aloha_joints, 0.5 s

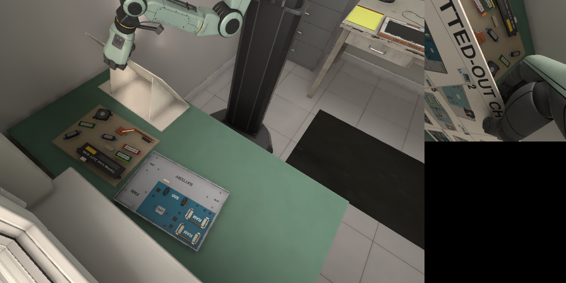R joints 33 16 100 -14 -94 -54, 474 -356 240, -44 -50 -75, 86 0 -50, 17, tips 20 38 148, 27 74 149, 5 74 149, -16 75 145. Torso joints 814. Base. Camera 991 291 836, -52 -24 -82, -51 86 7
[0.581, 0.273, 1.751, -0.242, -1.640, -0.935, 0.15, 0.020, 0.038, 0.148, 0.027, 0.074, 0.149, 0.005, 0.074, 0.149, -0.016, 0.075, 0.145, 0.814, 0.000, 0.000, 0.000]

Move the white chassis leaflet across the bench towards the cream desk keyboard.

[0.584, 0.268, 1.747, -0.241, -1.628, -0.936, 0.12, 0.020, 0.041, 0.149, 0.027, 0.072, 0.150, 0.005, 0.071, 0.150, -0.016, 0.072, 0.145, 0.814, 0.000, 0.000, 0.000]
